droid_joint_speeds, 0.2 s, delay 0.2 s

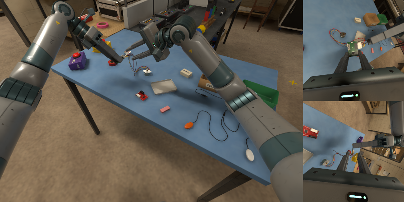R joints 61 21 -41 105 -122 73 -88, 722 19 208, 51 67 -54, 24 49 84, 33. L joints 72 20 -39 62 -91 99 -9, 750 91 162, -6 -66 -75, -71 -50 50, 39. Torso joints 686. Camera 136 -8 530, 67 -7 -74, -10 -99 0

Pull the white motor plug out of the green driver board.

[0.00, -0.11, -0.07, -0.17, -0.08, -0.09, -0.06, 0.81, 0.00, 0.00, 0.00, -0.01, 0.00, 0.00, 0.00, 0.77, 0.000]
